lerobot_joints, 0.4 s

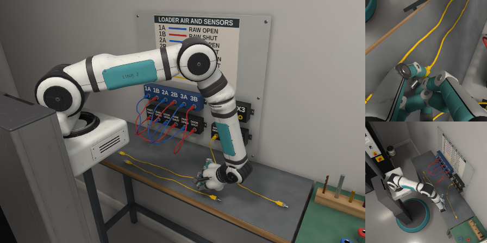R joints 50 74 91 -129 -57 83, 440 -199 912, 25 71 -66, 96 -8 28, 17, tips 0 -13 146, -14 4 120, 15 22 108, -5 8 149, 20 7 92. Torso joints 933. Base. Camera -322 -642 1646, 73 51 -46, 56 -83 -4
{"j1.pos": 49.9, "j2.pos": 73.9, "j3.pos": 91.4, "j4.pos": -129.5, "j5.pos": -56.9, "j6.pos": 83.3, "grip.pos": 11, "thumb_x.pos": 0.0, "thumb_y.pos": -13.4, "thumb_z.pos": 145.6, "index_x.pos": -13.7, "index_y.pos": 3.8, "index_z.pos": 120.4, "middle_x.pos": 15.5, "middle_y.pos": 22.2, "middle_z.pos": 108.2, "ring_x.pos": -4.9, "ring_y.pos": 7.9, "ring_z.pos": 148.7, "little_x.pos": 20.0, "little_y.pos": 6.7, "little_z.pos": 91.7, "t1.pos": 932.6, "forward.pos": 0.0, "left.pos": 0.0, "turn_left.pos": 0.0}

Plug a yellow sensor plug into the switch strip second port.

{"j1.pos": 55.9, "j2.pos": 77.9, "j3.pos": 78.6, "j4.pos": -136.2, "j5.pos": -63.3, "j6.pos": 89.8, "grip.pos": 1, "thumb_x.pos": 0.0, "thumb_y.pos": -6.0, "thumb_z.pos": 141.2, "index_x.pos": -15.0, "index_y.pos": 4.8, "index_z.pos": 118.4, "middle_x.pos": 15.5, "middle_y.pos": 22.3, "middle_z.pos": 108.1, "ring_x.pos": 0.0, "ring_y.pos": -4.7, "ring_z.pos": 141.5, "little_x.pos": 20.1, "little_y.pos": 6.8, "little_z.pos": 93.3, "t1.pos": 932.6, "forward.pos": 0.0, "left.pos": 0.0, "turn_left.pos": 0.0}
